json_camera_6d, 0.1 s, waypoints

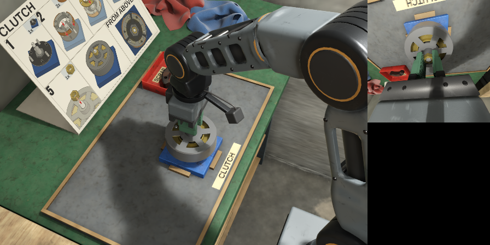R 15 2 904, 2 62 78, -41 72 -56, 18. Base. Camera 822, -2 -63 -78
{"arm": {"position": [0.015, 0.002, 0.904], "rotation": [0.911, 0.314, -0.268, -0.412, 0.718, -0.561], "gripper": 0.018}, "base": [0.000, 0.000, 0.000]}

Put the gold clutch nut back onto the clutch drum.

{"arm": {"position": [0.015, 0.002, 0.904], "rotation": [0.805, 0.456, -0.379, -0.593, 0.637, -0.492], "gripper": 0.000}, "base": [0.000, 0.000, 0.001]}
